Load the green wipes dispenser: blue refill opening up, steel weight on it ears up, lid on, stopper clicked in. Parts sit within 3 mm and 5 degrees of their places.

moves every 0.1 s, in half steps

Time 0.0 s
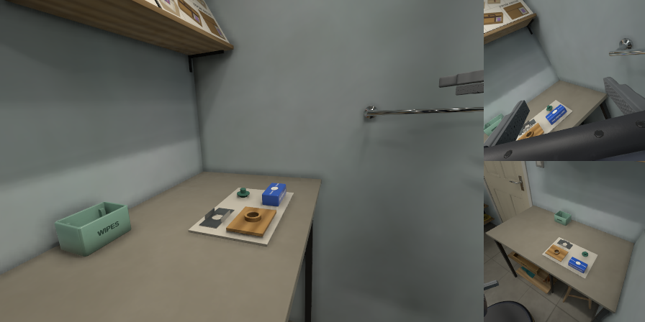C513 R617498393442507581581515557110e627416323

hold
B505501501
B517504505
B533507510
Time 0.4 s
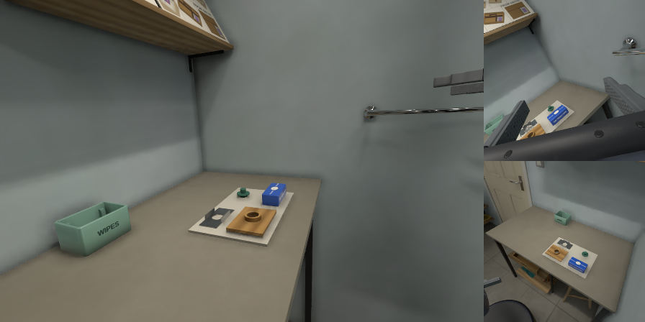C513 R614498393441507581581515557110e624416324

B544510513
B549511514
B547510514
B540508512
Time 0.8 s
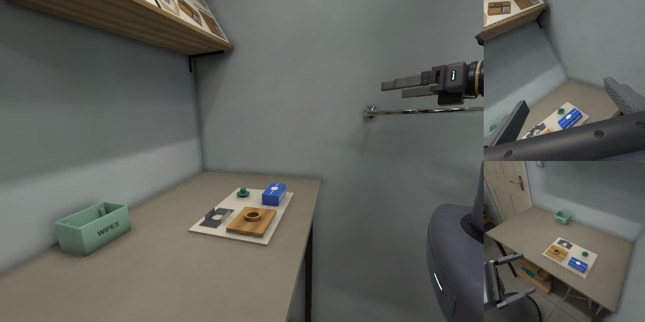C513 R588498401438507578578514561110e604416331

B525505507
hold
B501501501
B501500501
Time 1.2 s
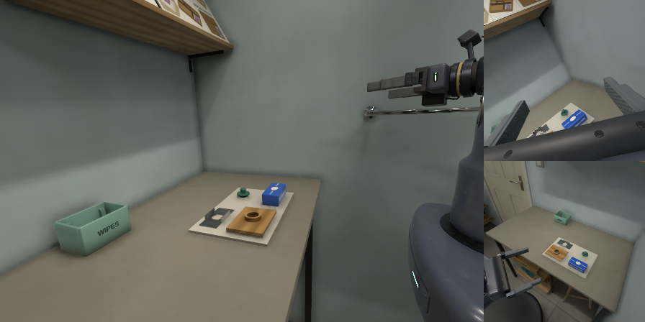C513 R584498402437507577577515562110e598416333

B503500500
B503501500
B504501501
B505501502
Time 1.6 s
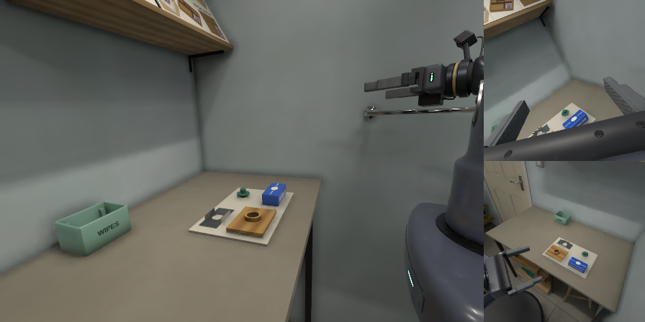C513 R582498403437507577577515562110e596416333

B506501502
B507502502
B507502502
B508502502
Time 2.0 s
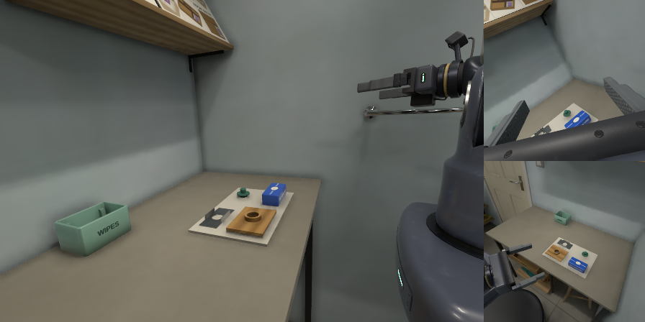C513 R578498403436507577577515562110e593416334

B508501502
B509501503
B510502503
B510503503
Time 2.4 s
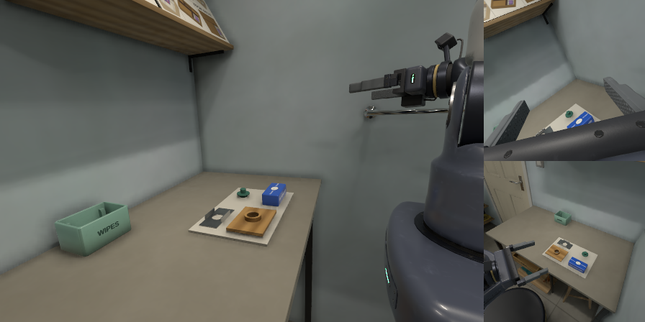C513 R574498405436507576576515563110e589416335

B510502503
B510502503
B511502503
B511502503
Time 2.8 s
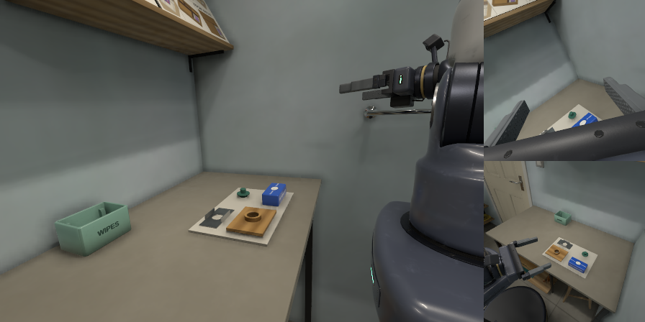C513 R568498406435507576576515564110e585416337

B511502503
B510503503
B510503503
B510502503
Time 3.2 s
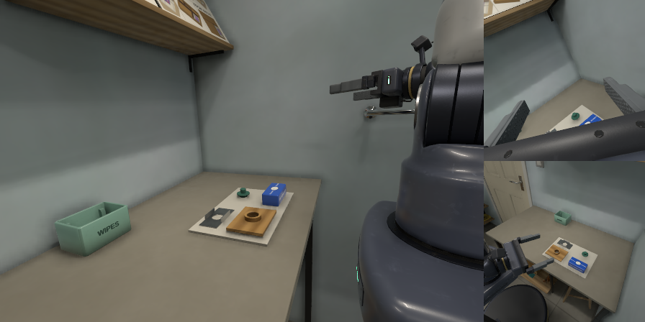C513 R563498407434507575575515564110e580416338

B510501503
B509502503
B509502503
B508502502
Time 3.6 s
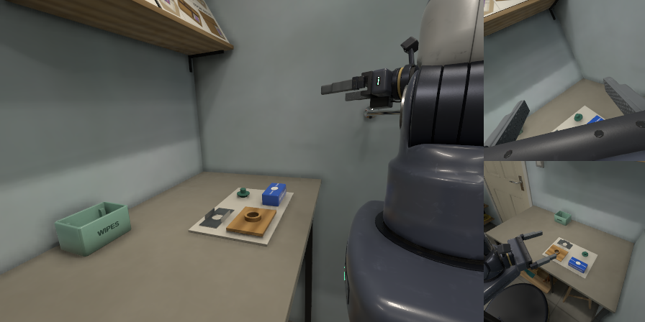C513 R559498408434507575575515565110e576416339

B508501502
B507501502
B506501502
B505502502
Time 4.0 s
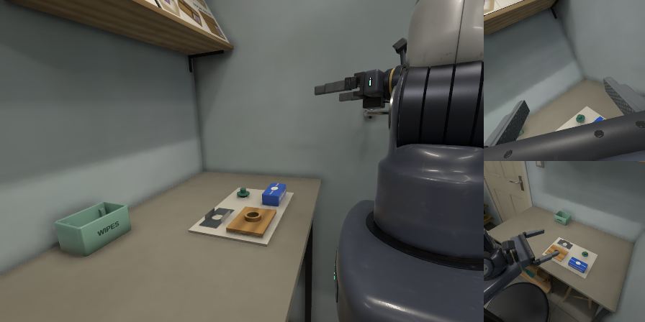C513 R555498409433507574574515565110e573416340

B505501501
B504501501
B503501501
hold
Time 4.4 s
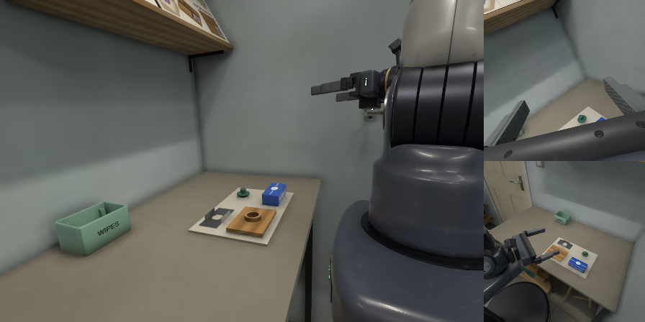C513 R553498409433507574574515566110e571416340

hold
hold
hold
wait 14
R488512498497490495466
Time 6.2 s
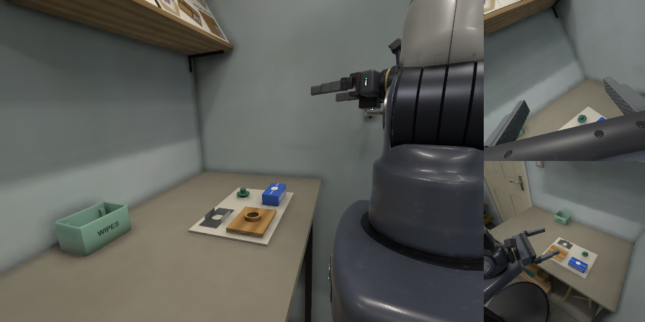C513 R553498409433507573574514566110e571416340

R476528498492478488500
R464546496488466480500
R455562492486454473500
R457570486485448467500
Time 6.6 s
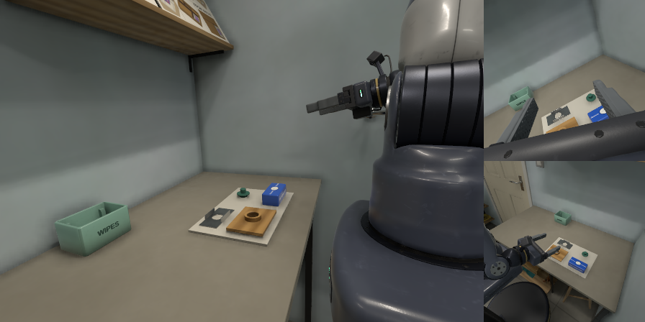C513 R545509407417525550554511583078e574417347

R464576484488444461500
R474576484490444458500
R483576486493444458500
R492574491496446458500
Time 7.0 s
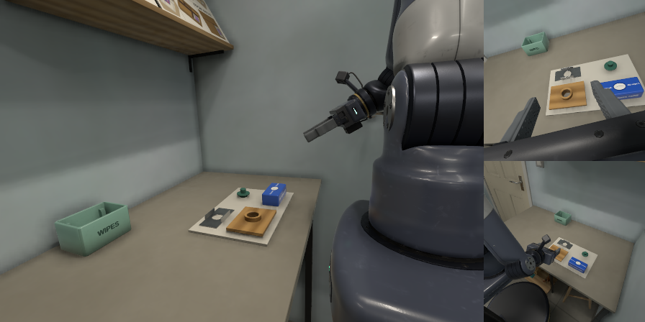C513 R540526404416553512518505598076e574420358

R500572497502446457500
R506566505506446455500
R513560513507446457500
R517550524512446458500
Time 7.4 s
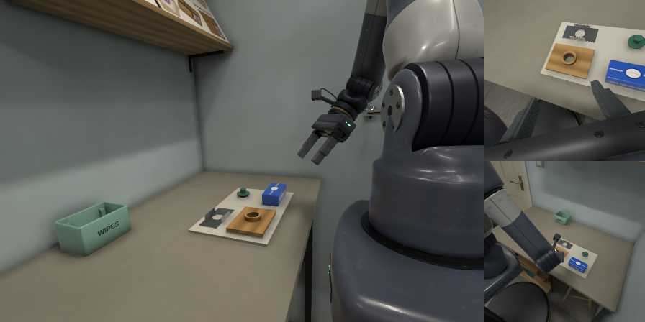C513 R541540406439578485478502597076e570423368

R516538534516448459500
R516528544520448460500
R511522556522446461500
R505518566525446463500
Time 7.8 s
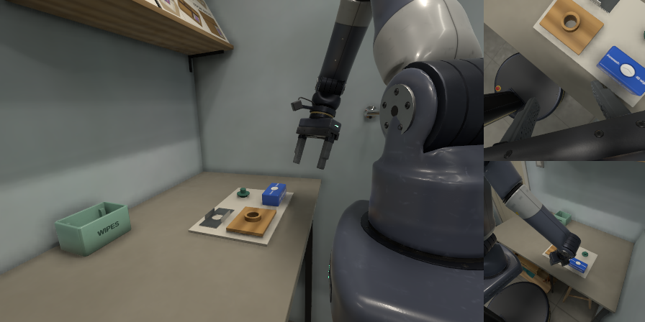C513 R544546417472594479442500581076e563426374

R495518576527446468500
R477522582529448472500
R457528584529450474500
R436536572524456483500
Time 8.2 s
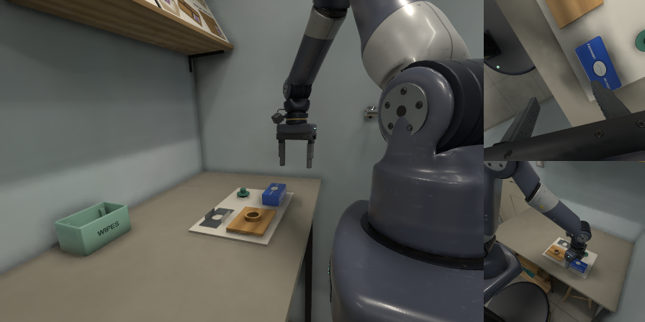C513 R539551432496600492418501557076e553430380

R424544554516466493500
R434550533510478498500
R450552516506488499500
R471544504502494501500
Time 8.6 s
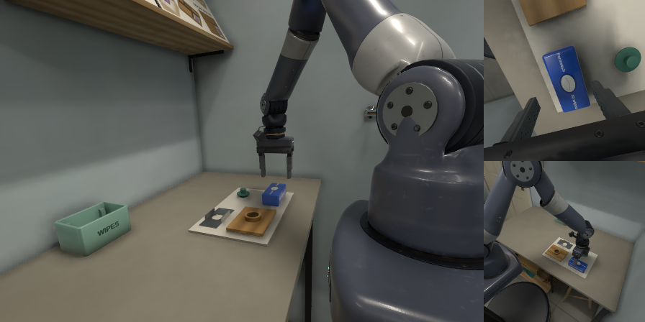C513 R524562441501600500408501540076e543438388

R486532501
R496518499502500501500
R500506497502500501500
hold
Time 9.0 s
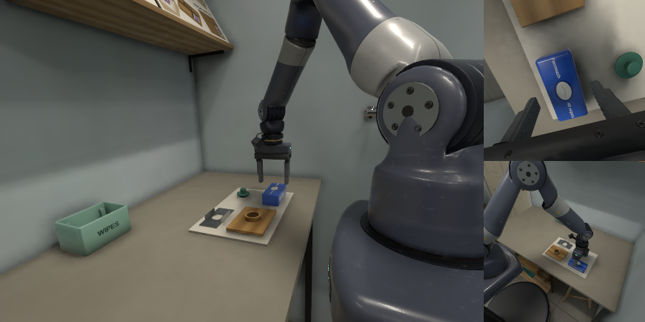C513 R523566441500600500408500539076e541441391

hold
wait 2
R501498498
R501496498
hold
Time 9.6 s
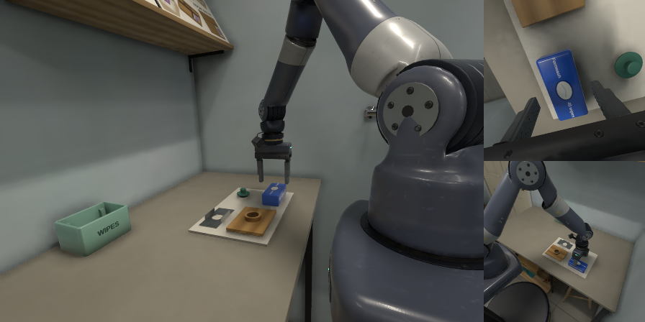C513 R523565441500600500408500539076e542441391

hold
hold
R502508501
R503518503
R503526503
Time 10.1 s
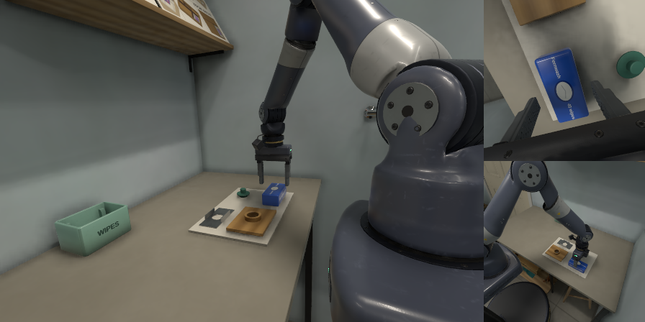C513 R524568442500600500408500539076e541442392

R503528503500498500500
R502522501
R501514498
hold
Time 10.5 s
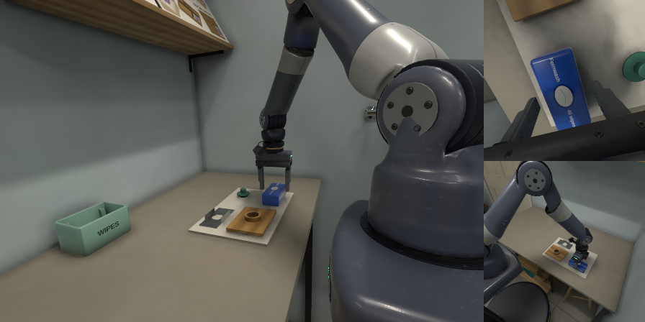C513 R524572442500600500408500538076e541445395

hold
R500498500500500500460
R500500500500500500460
R501500498500500500460
R501498498500500500460
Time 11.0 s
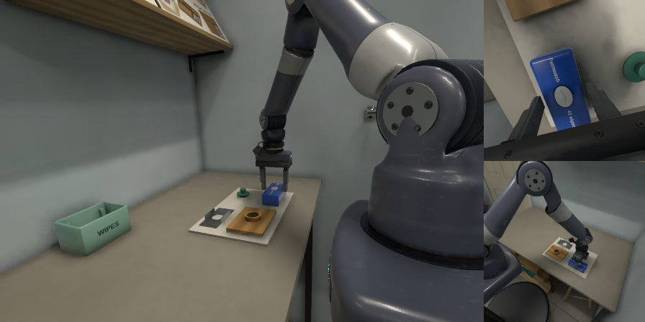C513 R524573442500600500408500538058e541445395

R501498498500500500460
R501498498500500500490
R501498498500500500490
R500498500500500500490
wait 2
R500498497
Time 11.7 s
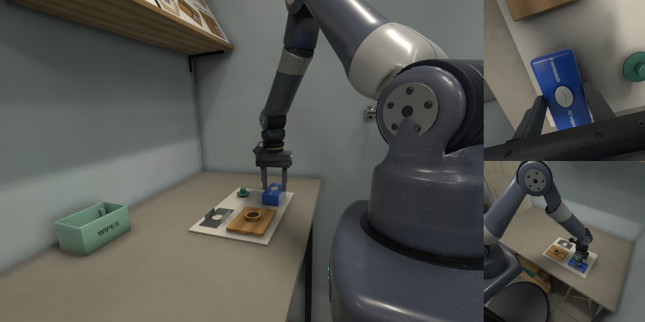C513 R524573442500600500408500538055e541445395

hold
hold
hold
R501482498
R498462499
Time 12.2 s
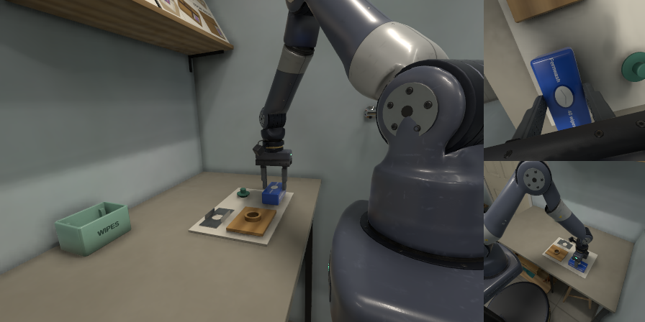C513 R524570442500600500408500538055e541444394

R486440491
R468430482
R446440471
R425454462
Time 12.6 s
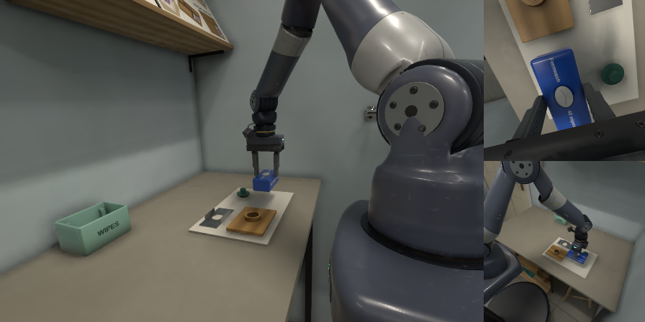C513 R515558437500600500408500538055e540437386

R415468456
R410472455500500503500
R412478456
R410480455
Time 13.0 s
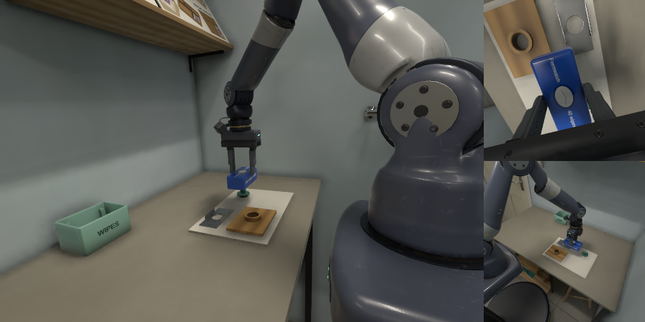C513 R495552428500600500408500538055e532435378

R410486455
R410490455502502501500
R412494456
R410496455500500503500
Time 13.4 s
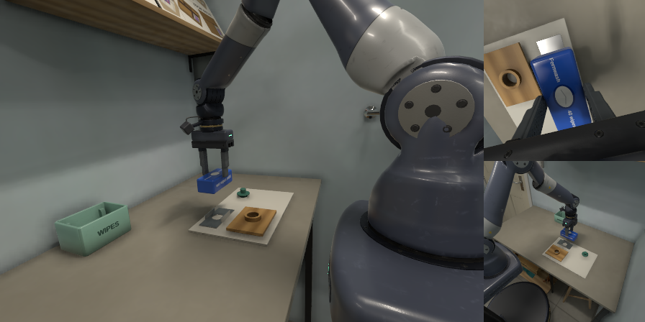C513 R475551418499600501408499539055e523436373

R410500455
R410500455
R410500455
R410498455
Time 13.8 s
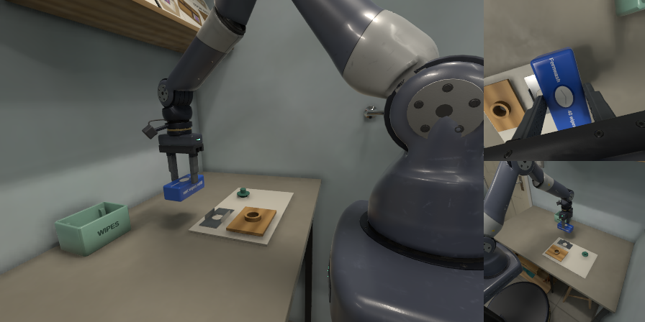C513 R455551408499600501408499539055e513440369

R410498455
R410498455500500503500
R415498456
R421498458
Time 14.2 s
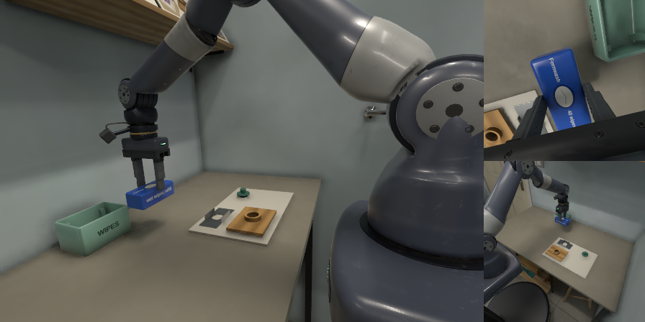C513 R436551399498600501408498539055e502447365

R439500468
R460498480
R482498490
R495496496
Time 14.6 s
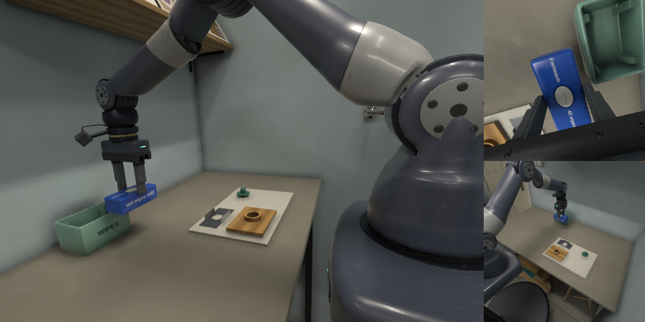C513 R428552395498600501408498539055e497452362

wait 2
R502498501
hold
R493498499
R476498501
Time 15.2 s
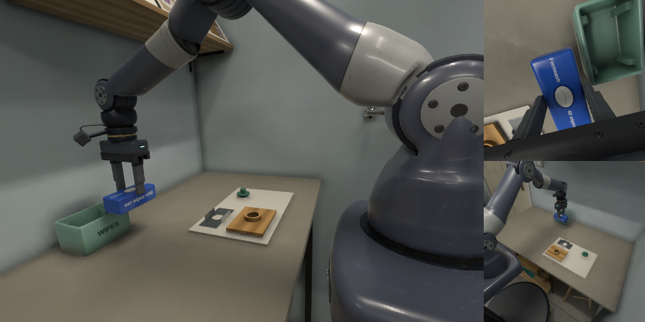C513 R426551395498600501408498539055e497452362

R454498499
R436498499500502497500
R425498500
R420500499
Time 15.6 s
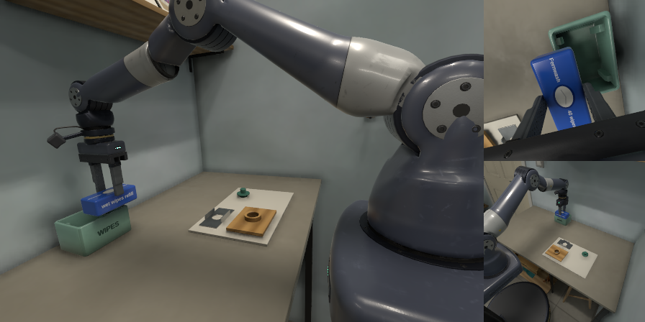C513 R412552395500600501408500540055e488465363

R428502500
R439508502
R460514501
R483518499
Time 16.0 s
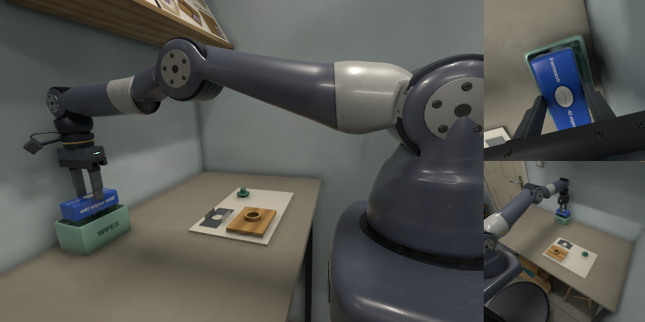C513 R401555395499600501408499540055e480486364

R497520500
R502526501500500500500
R502536501
R502542501
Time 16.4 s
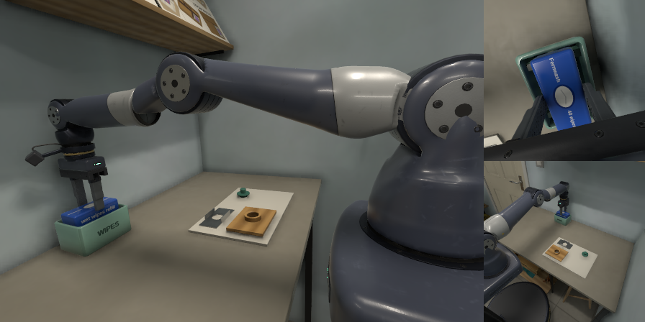C513 R400561395500600501408500540055e479492364

R503544500
R499546502
R499534502
R500524503
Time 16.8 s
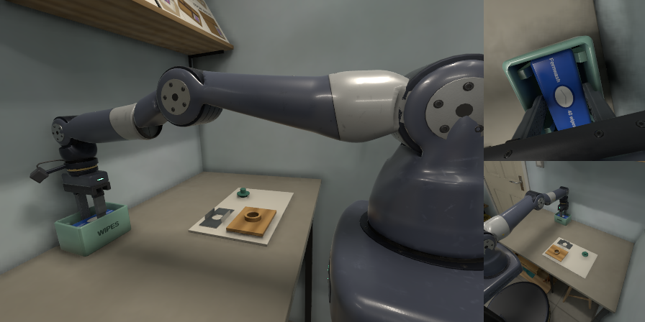C513 R401571394500600500408500540055e479497364

R500512503
hold
R500502500
hold
hold
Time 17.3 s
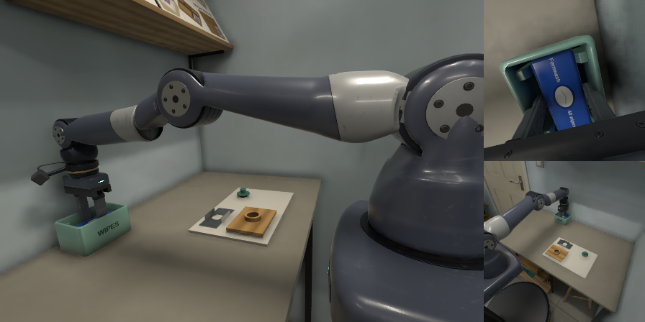C513 R401571395500600500408500540055e479498364

R500504500499500502510
R500504500499500502505
hold
R502502501
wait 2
R502486501
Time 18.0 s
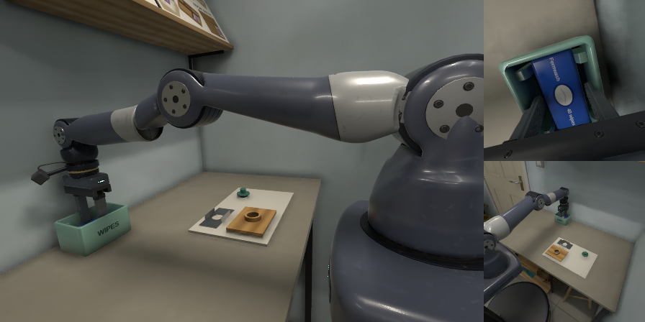C513 R401572395500600500408500540059e479498364

R502468501
R502446501
R503432500
R513434503
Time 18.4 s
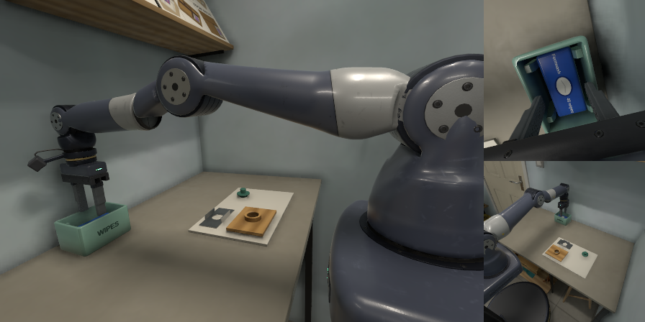C513 R401562395499600500408499540060e479492364

R526446506
R549470512
R571490514
R588502518501498498500
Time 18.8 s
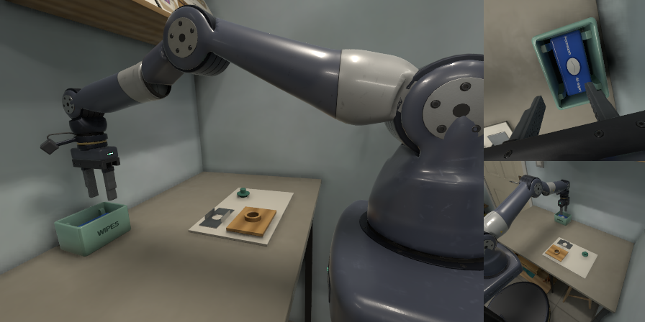C513 R410555397499600500408499540060e485472365

R597508520501498498514
R602512521
R600512523
R599516522498498499500
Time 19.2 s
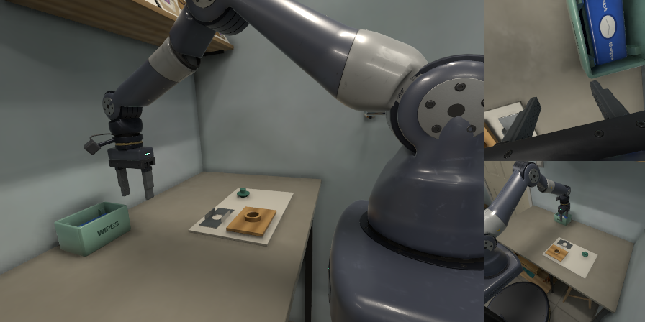C513 R428557401499600501408499539074e496456367

R599520522
R596526522
R596530522
R594532521
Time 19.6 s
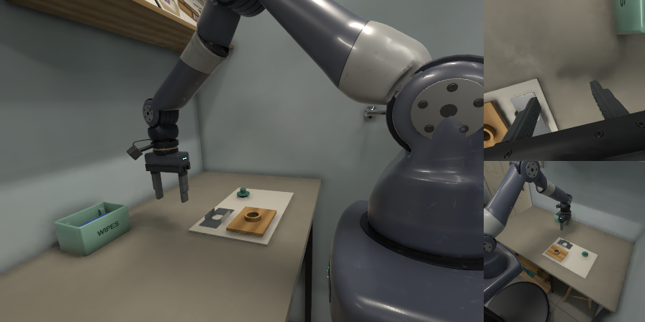C513 R451563407500600500408500538074e505449371

R592532521
R590534520
R587532520
R570526516
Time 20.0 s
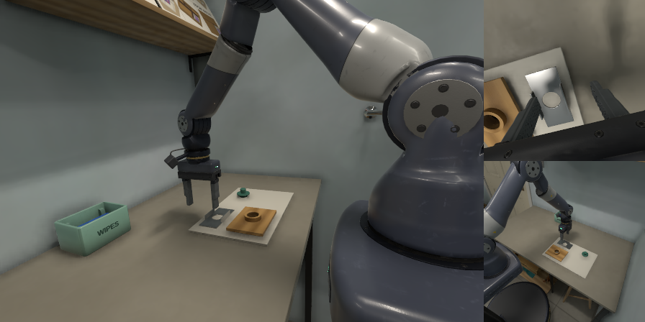C513 R471571411500600500408500538074e511446376

R548518511
R526508503
R510502500
hold
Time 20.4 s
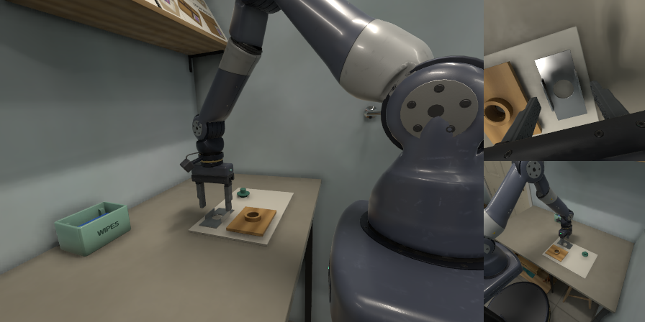C513 R477573413500600500408500538074e514446378

hold
R504508501
R506518502
R506524502
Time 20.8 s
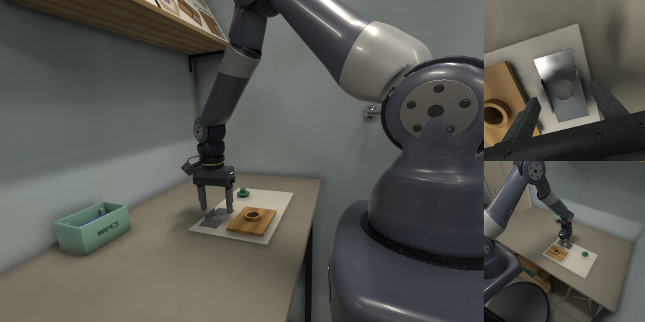C513 R478576413500600500408500538074e513447379

R503524503
R502520501
R503512500
R501504498
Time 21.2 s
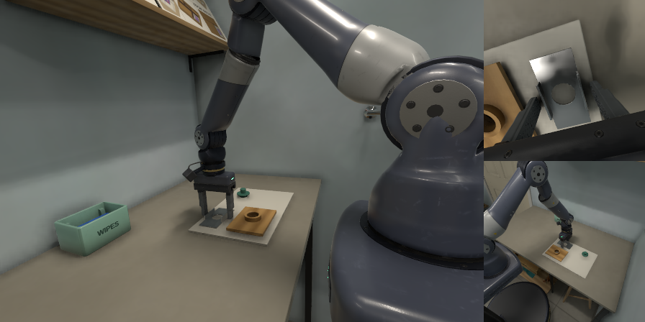C513 R478580413500600500408500538074e512450381

hold
R500500500500500500460
R503500500500500500460
R503498500500500500460
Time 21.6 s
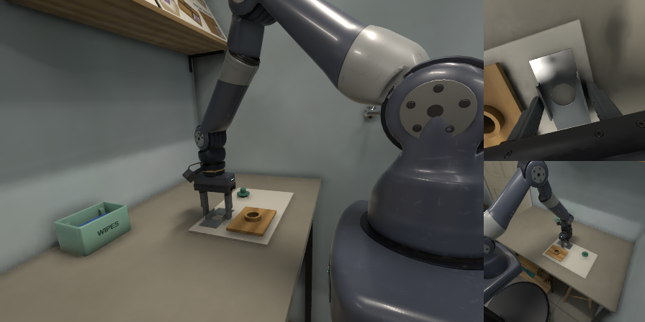C513 R478580413500600500408500538059e511450381

R501498498500500500460
R500498500500500500460
R501498498500500500490
R501498498502500501490
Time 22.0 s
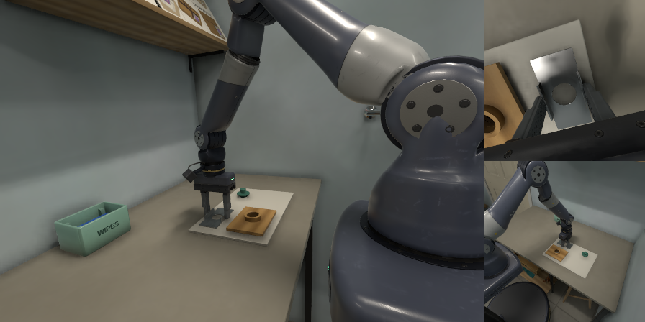C513 R478580413500600500408500538055e511450381

R501498498502500501490
hold
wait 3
R502480501
R498460499
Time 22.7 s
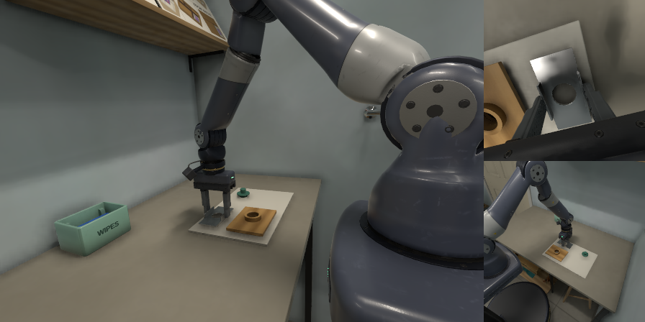C513 R478579413500600500408500538055e512449380

R479440493
R456432487
R429442483
R410458478
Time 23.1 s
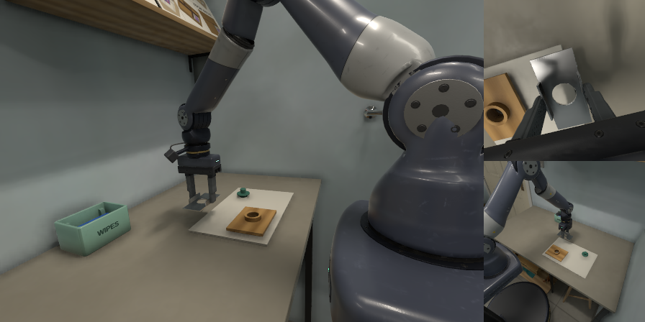C513 R469566411500600501408500538055e512444374

R399470474500502500500
R399476474
R399480474
R397484475499500502500
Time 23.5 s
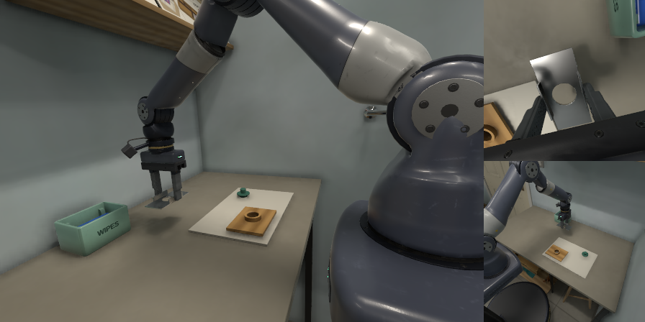C513 R447561406501600501408500539054e503450369

R397490475
R397494475
R397496475
R399500474
